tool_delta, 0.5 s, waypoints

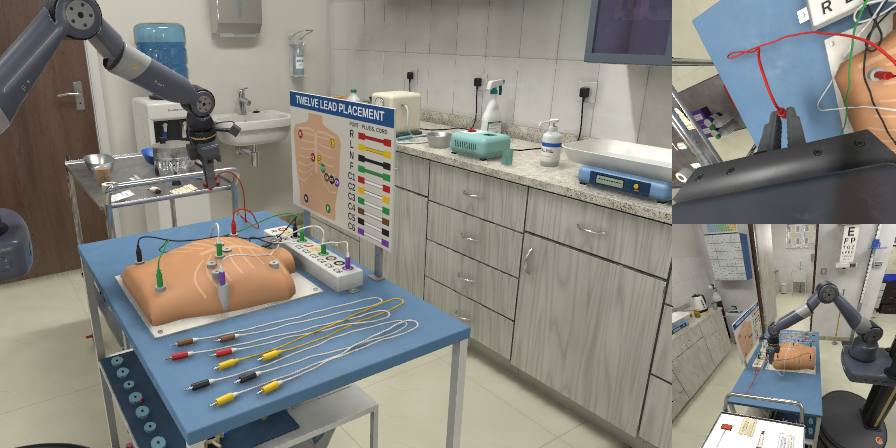R -339 386 1488, 3 98 20, 48 16 -86, 11. Base. Camera 563, 0 32 95, 100 1 0

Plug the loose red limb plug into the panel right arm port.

R617580532492549489490 B500500500
